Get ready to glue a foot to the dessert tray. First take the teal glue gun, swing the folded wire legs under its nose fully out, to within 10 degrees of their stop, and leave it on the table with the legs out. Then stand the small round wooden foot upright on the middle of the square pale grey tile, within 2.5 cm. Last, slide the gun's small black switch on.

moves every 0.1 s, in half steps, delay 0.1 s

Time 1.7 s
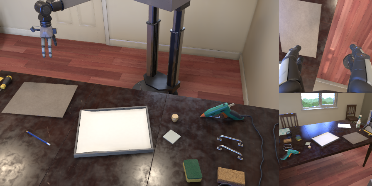C541 R365702581494600493494507600126t518426647i518574647m482574647r482426647e387640603

hold
R515500490499494498500t500506500i500494500m500494500r500506500
R537500476496484498500t500512500i500489500m500489500r500511500
R564500459495474496500t500511500i500489500m500489500r500511500
R584498445494466495500t500509499i500489499m500489499r500510499
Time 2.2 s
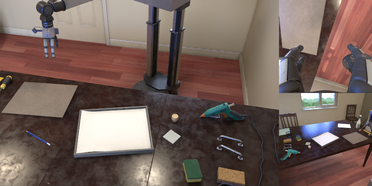C541 R370702578495599491486508599114t518435647i518565647m482565647r482435647e389640601

R598498437492460496500t500506500i500489500m500489500r500511500
R602498437491460494500t500505500i500489500m500489500r500511500
R602496437491460494500t500505500i500488500m500488500r500512500
R601496438491458494500t500507500i500489500m500489500r500511500
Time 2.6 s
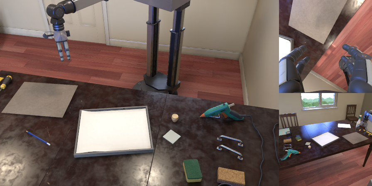C541 R391701565503599485459515590093t518443647i518552647m482552647r482448647e404640594

R602496439489458495500t500508500i500489500m500489500r500511500
R606494441489458495500t500508500i500488500m500488500r500512500
R602494444489460495500t500509500i500488500m500488500r500512500
R602494444488460494500t500509500i500495500m500495500r500505500
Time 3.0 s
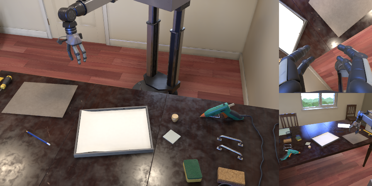C541 R414700552511597480434522572070t518453647i518538647m482538647r482461647e420640586

R604494445488460494500t500509500i500495500m500495500r500505500
R605492447488460497500t500511500
R608492445487460495500t500503500i500492499m500492499r500508499
R606490446487460495500t500510498i500482496m500482496r500518496
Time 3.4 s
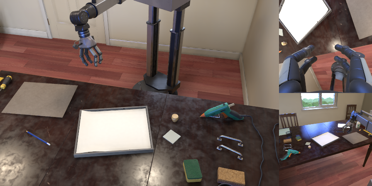C541 R437699540521595477417530547051t518465647i518532647m482532647r482467647e435640577

R606490449487460495500t500501500i500499500m500499500r500501500
R609490449485460496500t500502500i500506501m500506501r500494501
R608490452485460496500
R610488451484460494500
